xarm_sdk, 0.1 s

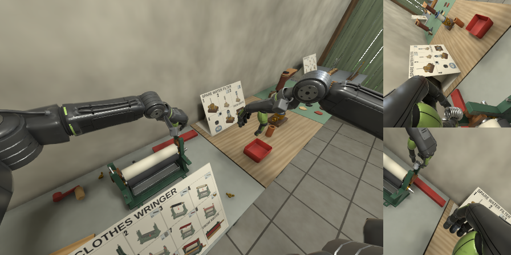R 437 -333 338, 1 0 -100, 91 42 1, 50, tips 15 14 124, 21 79 126, 4 79 125, -13 80 122, -28 82 109. L 568 -75 272, 29 11 -95, -39 92 -1, 7, tips 16 -31 124, 16 -63 125, 6 -45 63, -10 -43 56, -22 -42 51. Base. Head -14 40. Camera 106 -24 670, 75 -19 -64, -25 -97 0
right.set_servo_cartesian([437.0, -332.8, 337.8, 179.5, 0.0, 114.6])
right.set_gripper_position(444)
right.move_thumb(14.9, 14.1, 124.3)
right.move_index(20.9, 79.2, 125.6)
right.move_middle(4.1, 79.4, 125.3)
right.move_ring(-13.0, 80.0, 122.0)
right.move_little(-27.6, 81.7, 109.1)
left.set_servo_cartesian([568.3, -75.3, 271.9, -179.3, 18.3, -156.6])
left.set_gripper_position(65)
left.move_thumb(15.6, -31.3, 124.0)
left.move_index(15.6, -62.5, 124.9)
left.move_middle(6.4, -44.7, 63.1)
left.move_ring(-10.1, -43.4, 55.5)
left.move_little(-21.9, -41.7, 50.5)
base.move(0.0, 0.0, 0.0)
head.move(-14.3, 39.5)

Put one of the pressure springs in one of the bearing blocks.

right.set_servo_cartesian([437.1, -332.9, 337.7, 179.5, 0.0, 114.6])
right.set_gripper_position(443)
right.move_thumb(15.0, 13.9, 124.2)
right.move_index(20.9, 79.5, 125.6)
right.move_middle(4.1, 79.3, 125.2)
right.move_ring(-12.8, 79.7, 122.0)
left.set_servo_cartesian([567.7, -75.5, 264.0, -179.3, 18.3, -156.6])
left.set_gripper_position(0)
left.move_thumb(16.5, -43.6, 120.8)
left.move_index(17.6, -49.3, 120.8)
left.move_middle(6.4, -44.8, 63.1)
left.move_ring(-10.2, -43.7, 55.3)
left.move_little(-21.5, -41.7, 50.5)
base.move(-0.1, -0.1, 0.0)
